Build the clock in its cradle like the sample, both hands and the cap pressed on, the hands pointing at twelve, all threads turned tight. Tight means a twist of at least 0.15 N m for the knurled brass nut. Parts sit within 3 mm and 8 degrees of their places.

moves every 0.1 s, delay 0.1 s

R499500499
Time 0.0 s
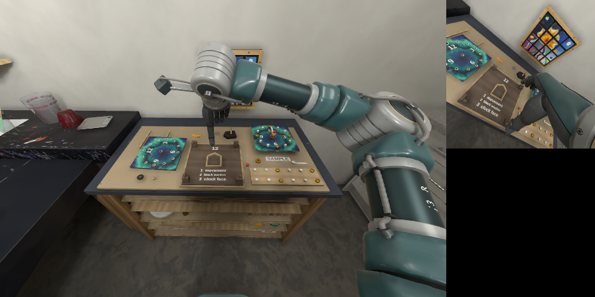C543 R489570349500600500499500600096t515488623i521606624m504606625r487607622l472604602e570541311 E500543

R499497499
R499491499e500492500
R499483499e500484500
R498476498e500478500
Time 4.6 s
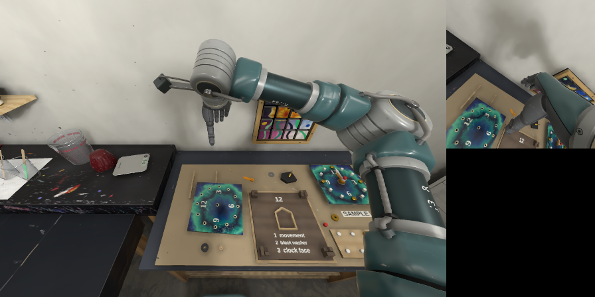C543 R489570349500600500499500600096t515488623i521606624m504606625r487607622l472604602e570541311 E500543

hold
E500503
E501517
E502537
E502549
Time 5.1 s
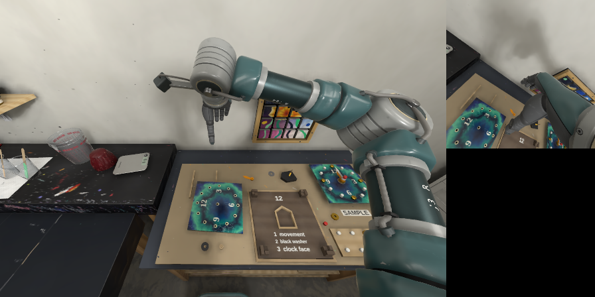C544 R489569349500600500499500600096t515488623i521606624m504606625r487607622l472604602e570540311 E500544

E502542
hold
hold
hold
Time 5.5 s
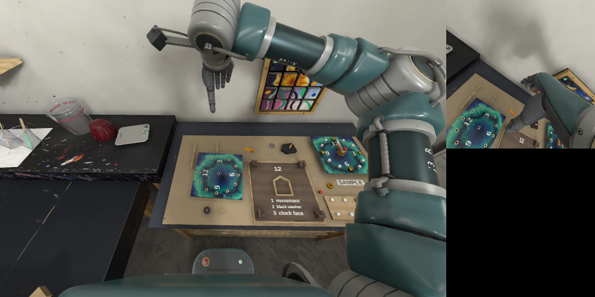C553 R490566351500600500500500600096t515488623i521606624m504606625r487607622l472604602e571538312 E500553

hold
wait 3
R498500499
R497502498498500502500
R495505496496500505500e503502499
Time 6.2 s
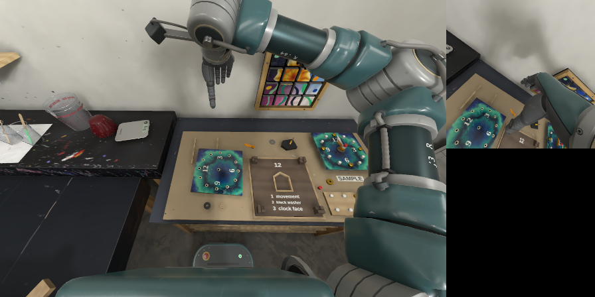C554 R489566351499600499500501600096t515488623i521606624m504606625r487607622l472604602e571538313 E500554

R494507494494501508500e506503498
R492509491491502510500e507505498
R489510489488503513500e506509499
R486510488486504516500e509510498
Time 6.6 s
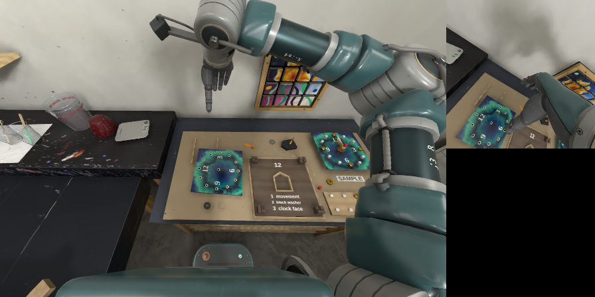C554 R487569348487599489501511599096t515488623i521606624m504606625r487607622l472604602e572539312 E500554

R484509486483505520500e510510497
R482507484480507522500e514509495
R481504483477509525500e513511495
R481498484475511527500e515514494
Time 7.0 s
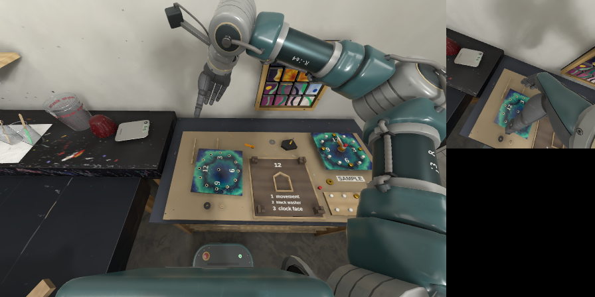C554 R479573342459585468502536593096t515488623i521606624m504606625r487607622l472604602e576542311 E500554

R481492487472514529500e516515493
R483485491469517530500e517516492
R485478496465519532500e517516491
R490472504462522533500e517516490
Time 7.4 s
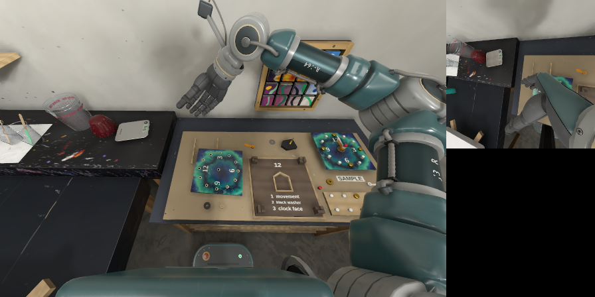C554 R470565337419535453495575566096t515488623i521606624m504606625r487607622l472604602e584549307 E500554

R496468514459525533500
R505466525457527534500e519517487
R515467537454528534500e520514485
R526471548452529534500e520511484
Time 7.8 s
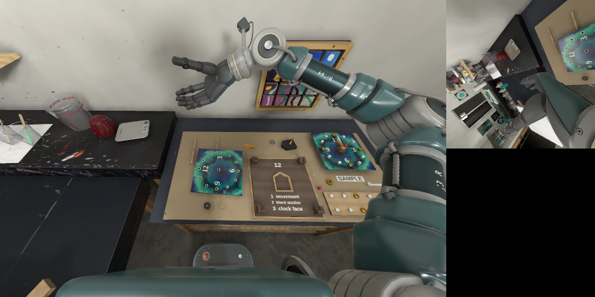C554 R470552345405478480473593524096t515488623i521606624m504606625r487607622l472604602e589555304 E500554

R537479556451530535500e518516484
R549490562450532535500e519516482
R560503564449532535500e518516481
R570519562449532535500e517514481
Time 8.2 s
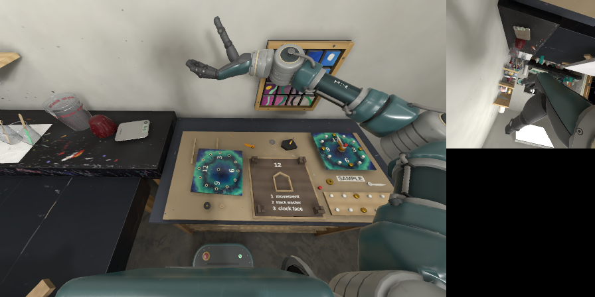C554 R488543372432445548432571484096t515488623i521606624m504606625r487607622l472604602e597559297 E500554

R577532557449532535500
R581547548450533534500
R582556537452533534500
R581565523454533533500e514509480
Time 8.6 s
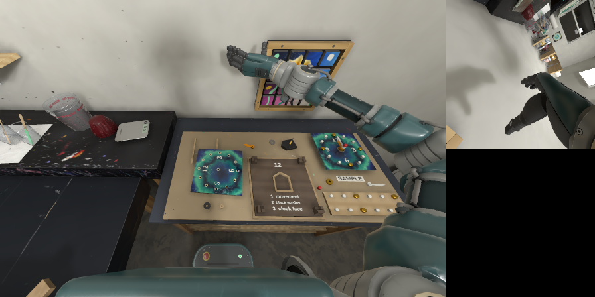C554 R522560397488481597402516491096t515488623i521606624m504606625r487607622l472604602e603564289 E500554

R578571509456533532500e513509480
R572573495458533530500e512506481
R565571484460532528500e511504482
R555563477464530527500e509504484
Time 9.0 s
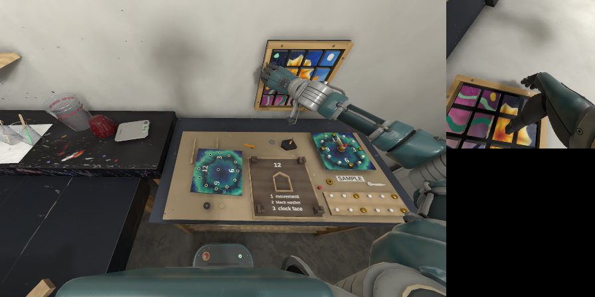C554 R559595398530552580413480546096t515488623i521606624m504606625r487607622l472604602e610567279 E500554

R544549474468529527500e507505486
R534537473472527527500
R526530473476525525500
R520525473479522521500
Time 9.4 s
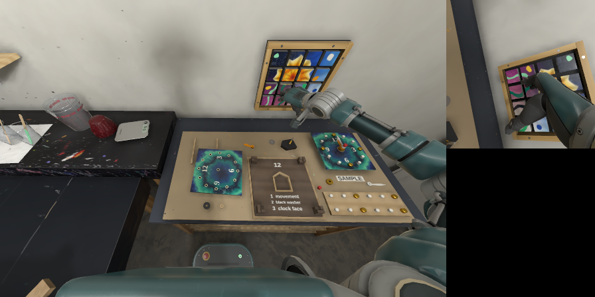C554 R574613387527586543443479579096t515488623i521606624m504606625r487607622l472604602e612568275 E500554

R515520474481519519500
R511516476483517516500
R508512479485514513500
R505509482488511511500
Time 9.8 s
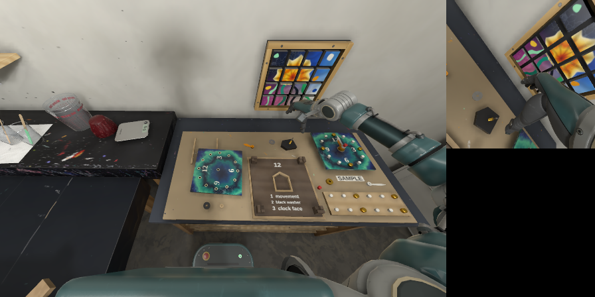C554 R579622376511599513471491595096t515488623i521606624m504606625r487607622l472604602e614568271 E500554

R503506486491509508500
R501504490494506506500
R500502494497503503500
hold
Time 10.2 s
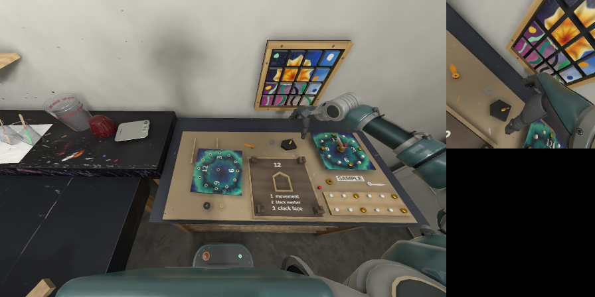C554 R580625371500600500483500598096t515488623i521606624m504606625r487607622l472604602e615568269 E500554

hold
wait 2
R498498499
R497498498
hold
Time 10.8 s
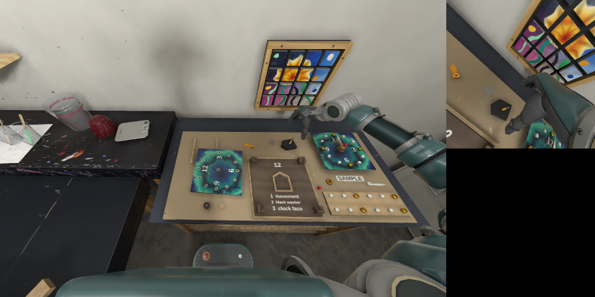C554 R580625371500600500483500599096t515488623i521606624m504606625r487607622l472604602e615568269 E500554

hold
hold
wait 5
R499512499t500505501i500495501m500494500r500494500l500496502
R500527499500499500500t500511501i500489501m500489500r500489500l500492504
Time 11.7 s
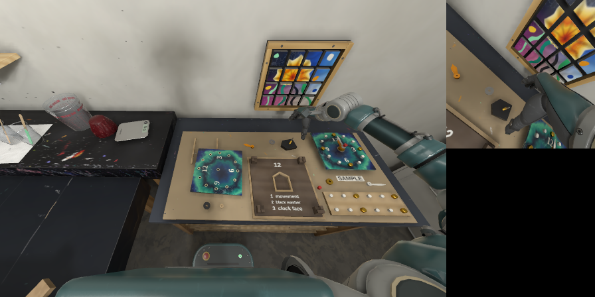C554 R580626371500600500483500599096t515489623i521604625m504605625r488605622l472603603e615568269 E500554

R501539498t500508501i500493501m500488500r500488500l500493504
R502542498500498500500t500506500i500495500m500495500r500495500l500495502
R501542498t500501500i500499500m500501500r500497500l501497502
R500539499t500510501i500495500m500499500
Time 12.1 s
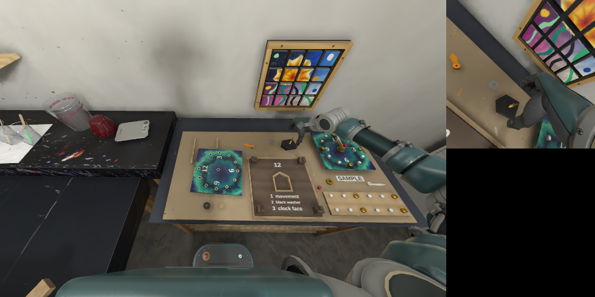C554 R581641370500600500481500598081t515499624i521595626m504595625r488595622l472595607e614572270 E500554

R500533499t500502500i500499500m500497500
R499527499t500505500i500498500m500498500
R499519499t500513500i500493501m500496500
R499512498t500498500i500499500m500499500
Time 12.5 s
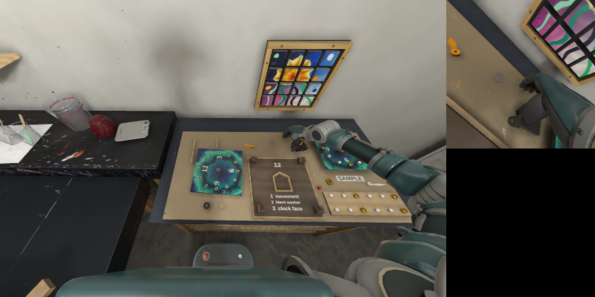C554 R581654370500600500481500598073t515504625i521592626m504593625r488593622l473594607e611578272 E500554

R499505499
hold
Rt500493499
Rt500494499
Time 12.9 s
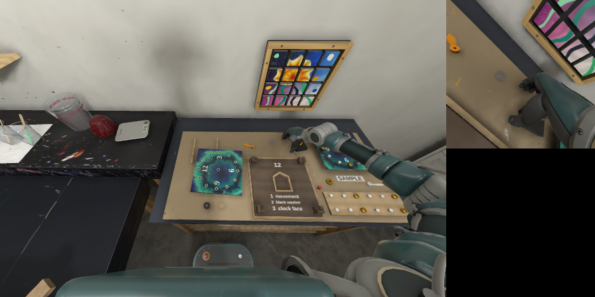C554 R581656370500600500481500598073t515504625i521592626m504592625r488593622l473594607e611579272 E500554

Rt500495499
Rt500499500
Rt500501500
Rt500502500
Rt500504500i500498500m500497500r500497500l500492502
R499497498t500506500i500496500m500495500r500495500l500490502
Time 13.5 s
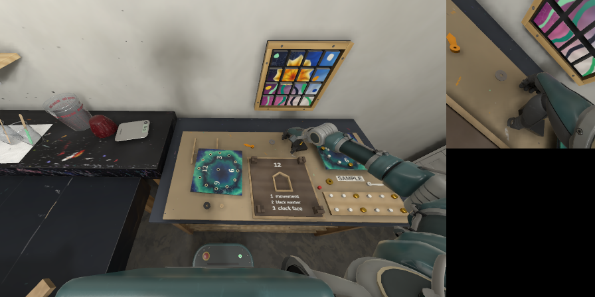C554 R581656370500600500480500598076t515501624i521592626m504593625r488593622l473594607e611579272 E500554

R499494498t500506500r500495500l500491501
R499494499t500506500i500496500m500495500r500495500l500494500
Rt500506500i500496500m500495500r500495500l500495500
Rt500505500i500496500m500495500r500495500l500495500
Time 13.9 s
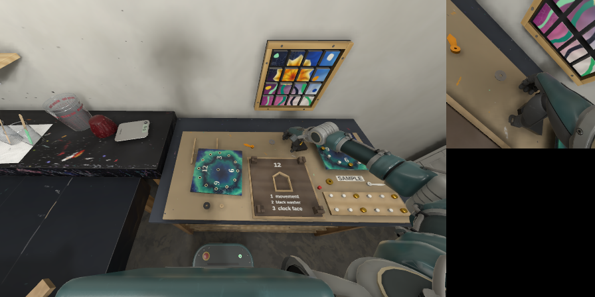C554 R581655370500600500481500598064t515508624i521587626m504587625r488587622l473582609e611579272 E500554

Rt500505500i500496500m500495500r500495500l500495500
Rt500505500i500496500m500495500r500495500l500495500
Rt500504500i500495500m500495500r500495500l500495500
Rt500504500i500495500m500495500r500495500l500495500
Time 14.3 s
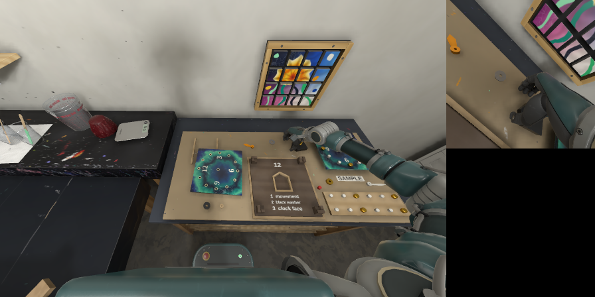C554 R581655370500600500481500598053t515513624i521582626m504581625r488581622l473576609e611579272 E500554

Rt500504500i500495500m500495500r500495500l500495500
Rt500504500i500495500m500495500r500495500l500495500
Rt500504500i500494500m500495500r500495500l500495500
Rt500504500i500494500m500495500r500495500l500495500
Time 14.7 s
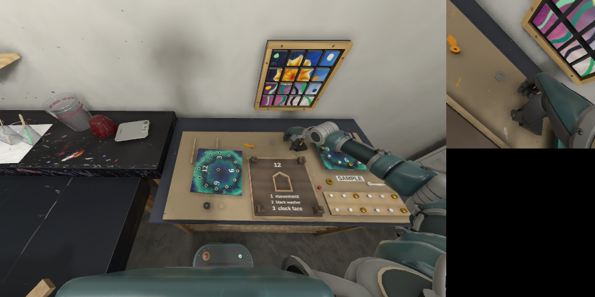C554 R581655370500600500481500598040t515519624i521575626m504574625r488574622l472569609e611579272 E500554

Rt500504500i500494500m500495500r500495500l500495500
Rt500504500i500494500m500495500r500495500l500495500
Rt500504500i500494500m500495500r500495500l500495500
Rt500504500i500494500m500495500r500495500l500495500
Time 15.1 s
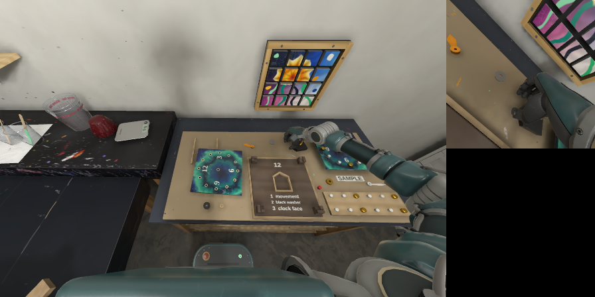C554 R581655370500600500481500598028t515524624i521567626m504567625r488567622l472562609e611579272 E500554

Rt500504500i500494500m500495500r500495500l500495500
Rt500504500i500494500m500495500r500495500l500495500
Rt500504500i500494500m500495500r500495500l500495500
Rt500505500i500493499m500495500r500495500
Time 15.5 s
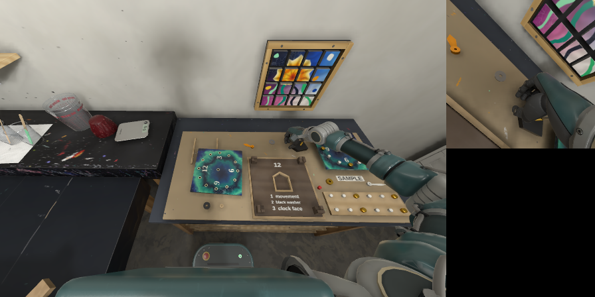C554 R581655370500600500481500598017t515528624i521559626m504561625r488561622l472556609e611579272 E500554

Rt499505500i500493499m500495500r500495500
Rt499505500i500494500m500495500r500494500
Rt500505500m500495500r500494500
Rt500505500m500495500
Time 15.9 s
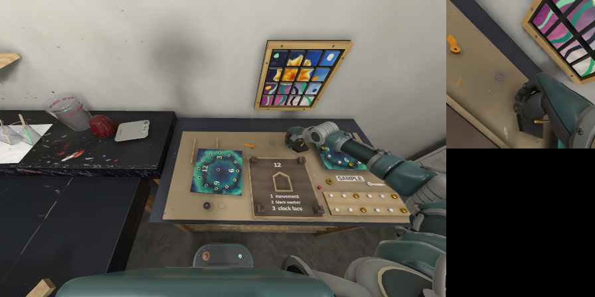C554 R581655370500600500481500598004t515534624i521552626m504554625r488554622l472553609e611579272 E500554

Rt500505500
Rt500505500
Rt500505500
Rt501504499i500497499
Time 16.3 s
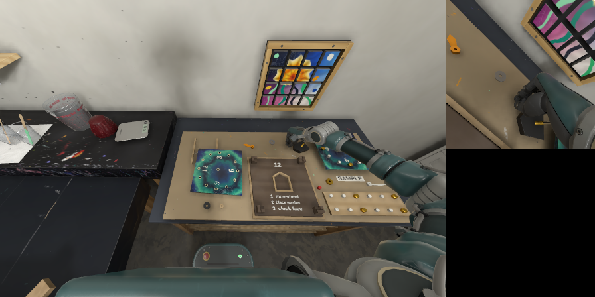C554 R581655370500600500481500598000t515539625i521551626m504550625r488551622l472553609e611579272 E500554

R499496499t500495500i500506501m499508501r499508501l499508502
R499493499t500477501i501523502m499524502r499524502l497523503
R499488499t500464501i501535501m500534501r500533501l500534500
R499485499t500469499i500533498m500532499r501531498l503524498
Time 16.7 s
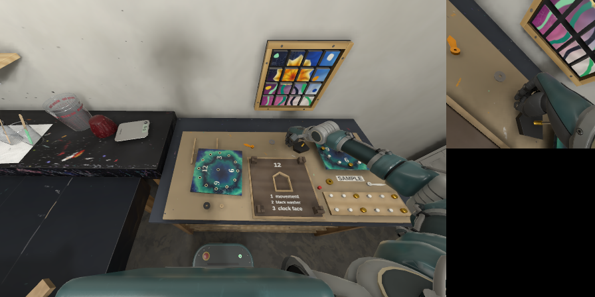C554 R581653370500600500481500598025t515526626i522566628m503567627r487568624l469570612e612578271 E500554

R500486499500499500500t500482498l502516496
R502491498l501509497
R503494497500498500500r500503500
R504493497r500501500
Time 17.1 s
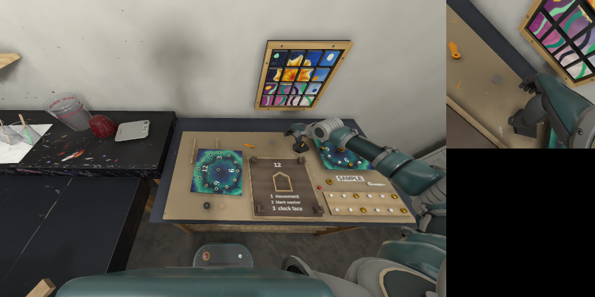C554 R582649370500600500480500598075t515502624i521592625m504592626r488592621l472593608e613576270 E500554

R505492497500498499500
R505491497
R505490497500498500500
R506489497
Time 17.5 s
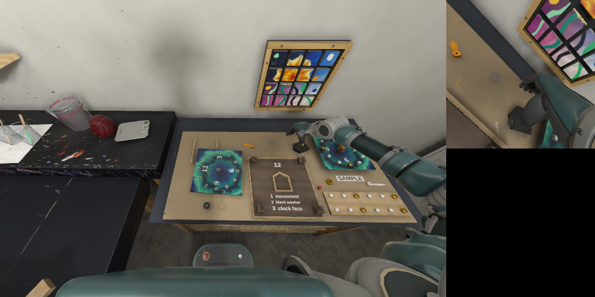C554 R584646369500600500477500597076t515501624i521592625m504592626r488593622l472594607e613575269 E500554

R507489497500498500500
R508489497500497500500
R509490496500497500500
R511491495500497500500
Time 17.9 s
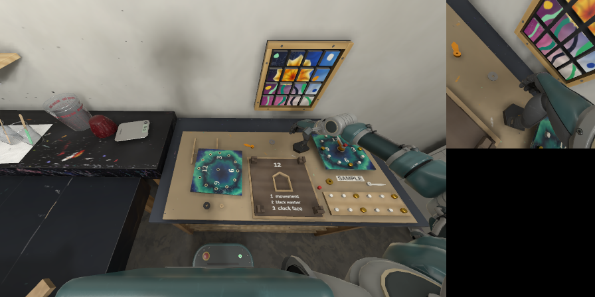C554 R588642368500600500474500596076t515501624i521592625m504592626r488593622l472594607e615572267 E500554

R511493495500497500500
R511495496500497500500
R510497496500497500500
R508499496500497500500
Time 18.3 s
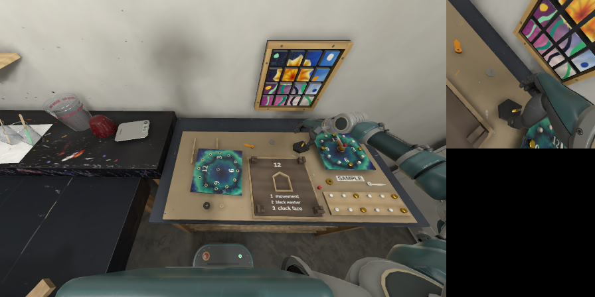C554 R593639367500600500469500595076t515501624i521592625m504592626r488593622l472594607e616571265 E500554

R506503497
R503506498500499499500
R501506499
R500505499
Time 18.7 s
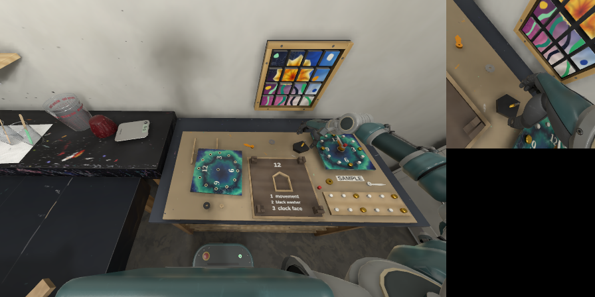C554 R595641366500600500467500594076t515501624i521592625m504592626r488593622l472594607e616572265 E500554

R499503498
R499501498
hold
hold
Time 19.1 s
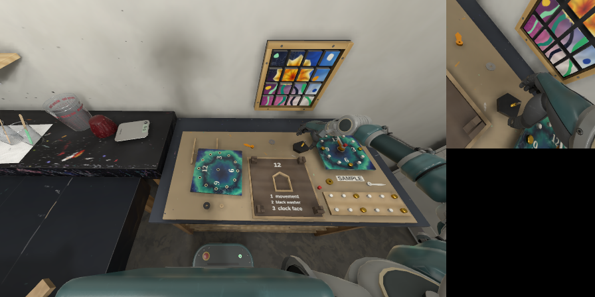C554 R596642366500600500467500594076t515501624i521592625m504592626r488593622l472594607e616572265 E500554

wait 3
R499512499500499500500
R499525499
R499531498
R499525499
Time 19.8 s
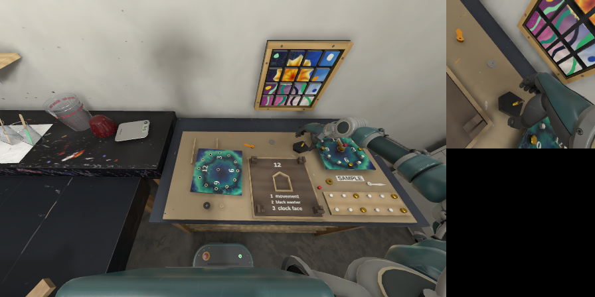C554 R596648366500600499466501594076t515501624i521592625m504592626r488593622l472594607e615574266 E500554

R499518499
R499512499
R499505499
hold
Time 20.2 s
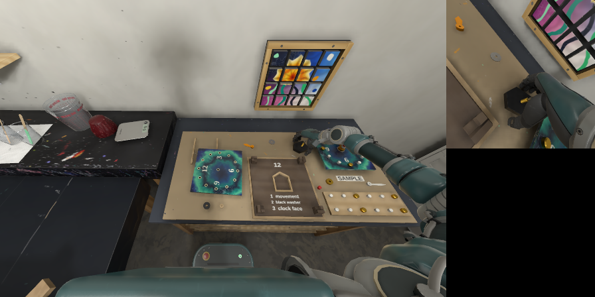C554 R596656366500600500466500594075t515501624i521592625m504592625r488593622l472594607e613578267 E500554

hold
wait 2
R499497499t500506500i500494500m500495500r500495500l500496502
R499495499
R499494499t500506500i500494500m500495500r500495500l500496501
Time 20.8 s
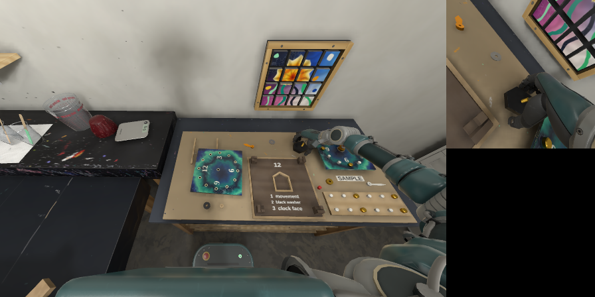C554 R596656366500600499466501594067t515506624i521587625m504589625r488589621l472591609e613578267 E500554

Rt500505500i500494500m500495500r500495500l500494501
Rt500505500i500495500m500495500r500495500l500494500
Rt500505500i500495500m500495500r500495500l500495500
Rt500504500i500495500m500495500r500495500l500496500
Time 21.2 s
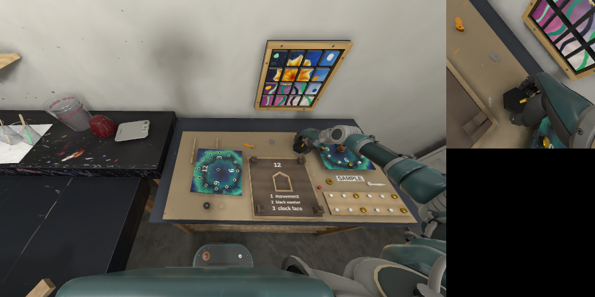C554 R596655366500600499466501594056t515511624i521582625m504583626r488584622l472584609e614578267 E500554

Rt500499500i500495500m500495500r500495500l500495500
Rt500499500i500501500m500495500r500495500l500495500
Rt500507500i500498500m500499500r500495500l500496500
Rt501518498i500493499m500499499
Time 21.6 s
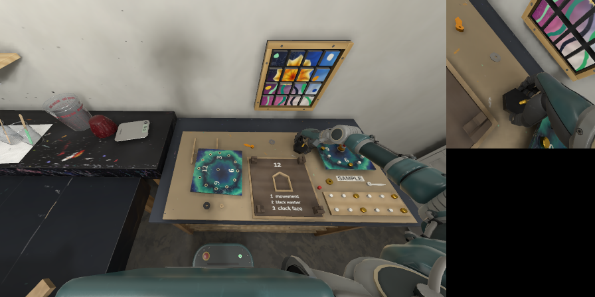C554 R596655366500600499466501594054t515510624i521580625m504579626r488578622l472578609e614578267 E500554

Rt501528495i499488498m500496498
Rt501528495i499487498m500494498
Rt501527495i499485498m500492499r500496499l500498500
hold
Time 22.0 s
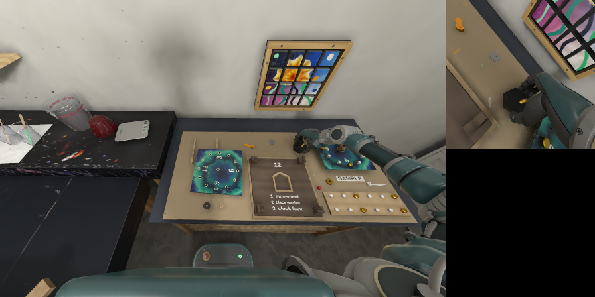C554 R596655366500600499466501594050t516514624i521579625m503579625r487579622l472576609e614578267 E500554

Rt500527495
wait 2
R499498499
R499496499
R498492499
R498489498500501500500
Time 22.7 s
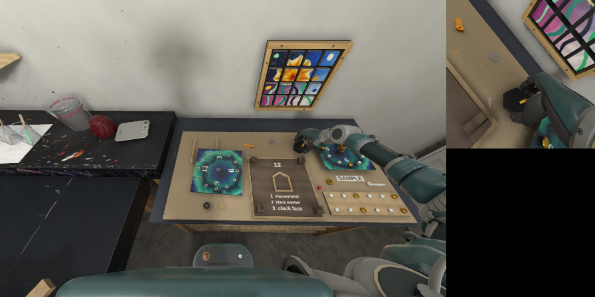C554 R596654366500600499466501594050t516514624i520579625m503579626r487579622l472575609e614577266 E500554

R494485493500507500500
R490482486500513500500t499527494
R485479480500519500500
R483477478500523500500
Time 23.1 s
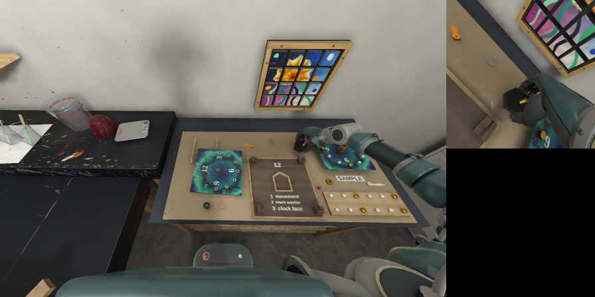C554 R593647361500600499482501598050t515514624i520579625m503579626r487579622l472575609e617572261 E500554

R481480476500527500500
R479486473499530500500
R477492470499533501500
R475496467500537501500
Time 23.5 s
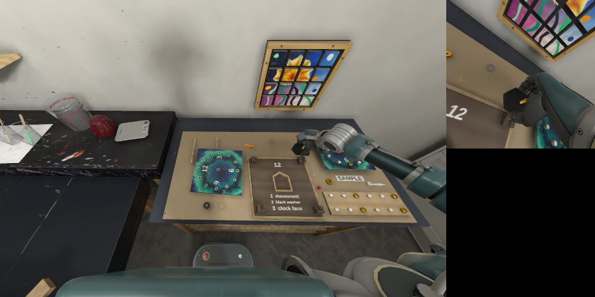C554 R586641353500600499517501599050t515514624i520579625m503579626r487579622l472575609e619569257 E500554

R472499462500543500500
R470502459500546500500
R469506458499547500500t499526495i500484498m501492498e485526526
R470509459499546500500
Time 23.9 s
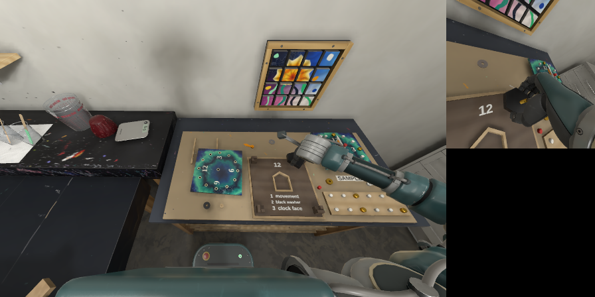C554 R574641335499600501575500566050t515514624i520579625m503579626r487579622l472575609e616577262 E500554

R471510461498544500500
R474510464498539500500e478528524
R477508470498533500500e484504529
R482506477498525500500e490486530
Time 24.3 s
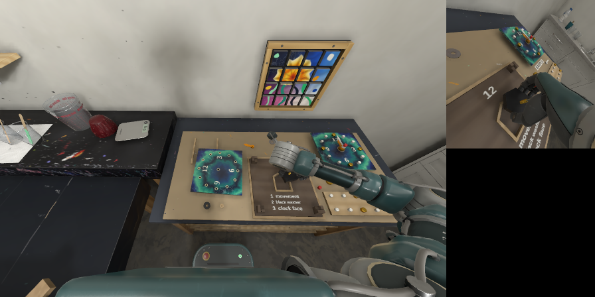C554 R565644322500600501598500521050t514513624i521579626m504579625r487579622l472575609e609587270 E500554

R488504484498517500500e494483523
R493503490498510500500e497489513
hold
hold
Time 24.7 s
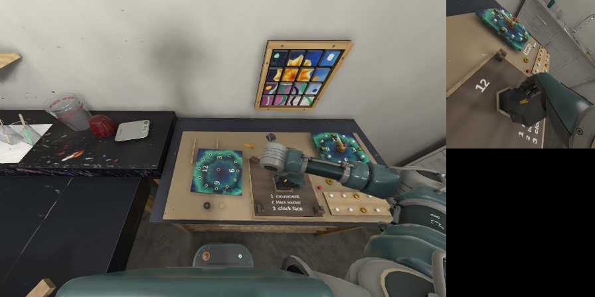C554 R561646317500600500600500500050t514513624i521578626m504579625r487579622l472575609e606582280 E500554

hold
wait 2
R500501501501500500500
R501502503
R501503502501499499500
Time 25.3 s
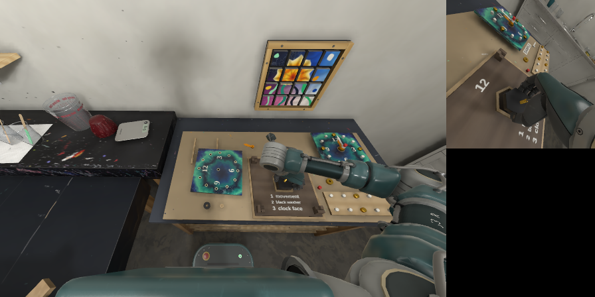C554 R561646317500600500600500500050t514513624i521578626m504579625r487579622l472575609e606582280 E500554

R500504501
R499505500
R499505499
R499505499
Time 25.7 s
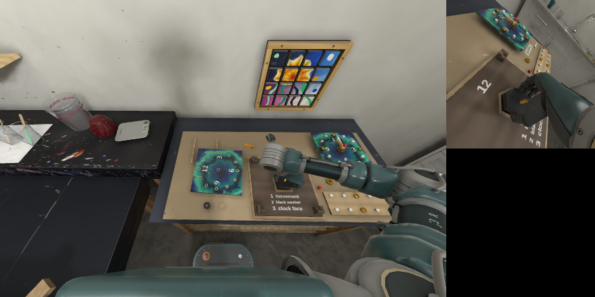C554 R561648318501600501600499501050t514513624i521578626m504579625r487579622l472575609e606582280 E500554

R499505499
R498504499
R498503499
hold
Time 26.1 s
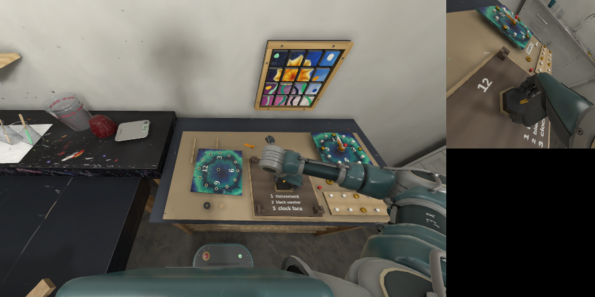C554 R561650318501600501600499501050t514513624i521579626m504579625r487579622l472575609e605583280 E500554

hold
hold
Rt501527495m500493499r501496499
hold
hold
